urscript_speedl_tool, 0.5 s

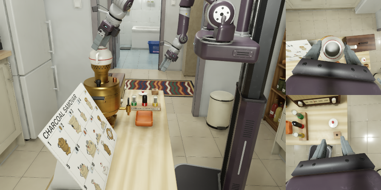R 137 423 1477, -49 87 -5, -11 0 99, 46. L -193 205 1077, -51 84 17, 30 -1 95, 74. Base. Camera 608, 1 38 92, 100 -2 0

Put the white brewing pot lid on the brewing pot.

speedl(in_tool([0.029, 0.004, 0.090, 0.04, 0.03, -0.05]), a=5) # right
rq_move(152) # right
speedl(in_tool([0.021, -0.019, -0.072, 0.00, 0.00, 0.00]), a=5) # left
rq_move(55) # left
set_base([0.000, 0.000, 0.000])
